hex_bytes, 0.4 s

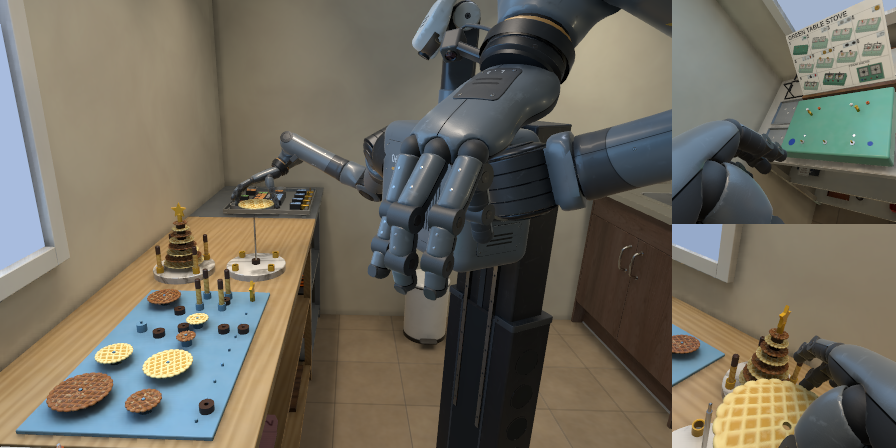R -256 392 1454, -8 92 -38, -98 -14 -13, 96, tips 20 -16 120, 32 130 107, 6 115 124, -21 131 104. L 83 120 326, 0 100 0, 73 0 69, 96, tips 17 13 122, 29 -106 123, 6 -107 125, -18 -107 121. Base. Camera 596, 0 30 95, 100 -1 0

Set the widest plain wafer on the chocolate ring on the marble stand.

7C57EF837800800800000800800800800800800800800800800800800800800800800800800000800800800800800800800800800800800800800800800
